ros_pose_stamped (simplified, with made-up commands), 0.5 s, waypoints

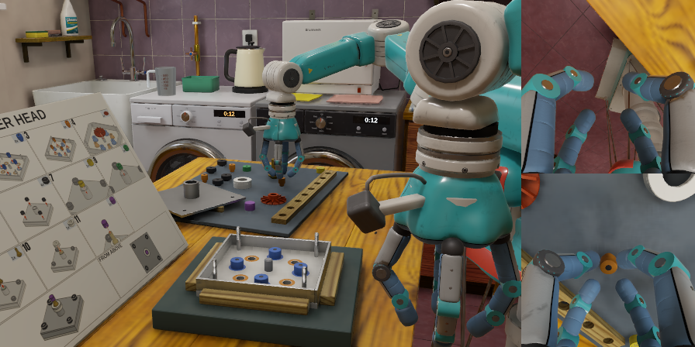R 308 -513 45, 1 0 -100, -43 -90 -1, 24, tips 0 -19 123, 19 0 124, 0 19 123, -19 0 123. L 379 301 146, 1 0 -100, 88 -47 1, 38, tips 0 25 123, 25 0 123, 0 -26 123, -25 0 123. Base. Camera 606 666 383, -20 -94 -27, -98 21 -1
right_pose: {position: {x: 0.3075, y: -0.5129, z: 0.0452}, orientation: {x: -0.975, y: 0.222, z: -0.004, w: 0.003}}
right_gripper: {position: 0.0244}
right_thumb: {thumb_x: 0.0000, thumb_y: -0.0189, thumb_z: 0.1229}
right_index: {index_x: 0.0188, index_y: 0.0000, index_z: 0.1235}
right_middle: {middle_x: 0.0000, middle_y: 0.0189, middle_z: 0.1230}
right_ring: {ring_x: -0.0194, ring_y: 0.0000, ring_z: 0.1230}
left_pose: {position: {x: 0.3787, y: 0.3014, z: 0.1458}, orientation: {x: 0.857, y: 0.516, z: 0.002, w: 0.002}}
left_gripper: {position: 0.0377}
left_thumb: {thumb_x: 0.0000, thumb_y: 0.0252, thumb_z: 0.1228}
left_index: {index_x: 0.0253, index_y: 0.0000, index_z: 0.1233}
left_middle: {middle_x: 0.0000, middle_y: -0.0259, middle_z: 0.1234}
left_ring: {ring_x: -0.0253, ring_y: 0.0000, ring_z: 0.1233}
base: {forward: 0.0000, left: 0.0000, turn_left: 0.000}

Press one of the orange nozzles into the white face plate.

right_pose: {position: {x: 0.3083, y: -0.5127, z: 0.0327}, orientation: {x: -0.975, y: 0.222, z: -0.004, w: 0.003}}
right_gripper: {position: 0.0092}
right_thumb: {thumb_x: 0.0000, thumb_y: -0.0108, thumb_z: 0.1219}
right_index: {index_x: 0.0077, index_y: 0.0000, index_z: 0.1213}
right_middle: {middle_x: 0.0000, middle_y: 0.0093, middle_z: 0.1211}
right_ring: {ring_x: -0.0090, ring_y: 0.0000, ring_z: 0.1211}
left_pose: {position: {x: 0.3787, y: 0.3016, z: 0.1458}, orientation: {x: 0.857, y: 0.516, z: 0.002, w: 0.002}}
left_gripper: {position: 0.0380}
left_thumb: {thumb_x: 0.0000, thumb_y: 0.0253, thumb_z: 0.1228}
left_index: {index_x: 0.0262, index_y: 0.0000, index_z: 0.1231}
left_middle: {middle_x: 0.0000, middle_y: -0.0261, middle_z: 0.1231}
left_ring: {ring_x: -0.0262, ring_y: 0.0000, ring_z: 0.1231}
